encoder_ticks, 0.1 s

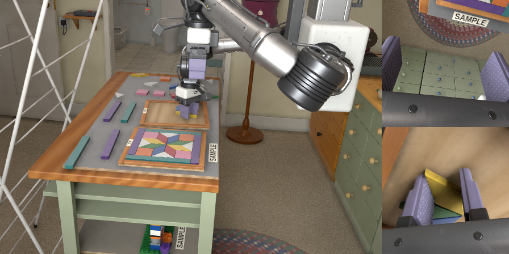R joints 79 16 -88 106 80 -92 -47, 435 21 890, 0 0 -100, 69 73 0, 32. L joints 114 68 -85 111 109 -112 47, 419 368 1156, 0 0 -100, 0 -100 0, 94. Torso joints 268. Base. Camera 431 1311 1419, 0 -91 -41, -100 -2 5
2947,2226,1049,3250,2955,1003,1514,32,3348,2816,1078,3309,3293,777,2588,94,268,0,0,2048

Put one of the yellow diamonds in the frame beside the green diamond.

2947,2227,1049,3250,2955,1003,1514,47,3348,2816,1078,3309,3293,777,2588,94,268,0,0,2048
